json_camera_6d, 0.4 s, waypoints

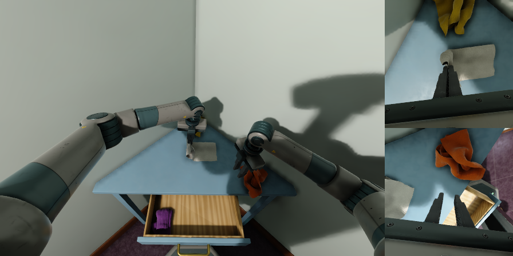R 207 195 739, -8 68 73, 32 71 -62, 29. L -12 68 874, -7 59 81, 100 6 4, 2. Base. Head 0 49. Camera 1597, 0 -66 -75
{"right": {"position": [0.207, 0.195, 0.739], "rotation": [0.943, -0.186, 0.277, 0.323, 0.714, -0.622], "gripper": 0.029}, "left": {"position": [-0.012, 0.068, 0.874], "rotation": [0.027, -0.807, 0.591, 0.997, 0.064, 0.042], "gripper": 0.002}, "base": [0.000, 0.000, 0.000], "head": [0.000, 0.848]}

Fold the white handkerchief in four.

{"right": {"position": [0.207, 0.195, 0.739], "rotation": [0.943, -0.186, 0.277, 0.323, 0.714, -0.622], "gripper": 0.029}, "left": {"position": [0.016, 0.067, 0.871], "rotation": [0.035, -0.824, 0.565, 0.994, 0.087, 0.066], "gripper": 0.000}, "base": [0.000, 0.000, 0.000], "head": [-0.001, 0.848]}
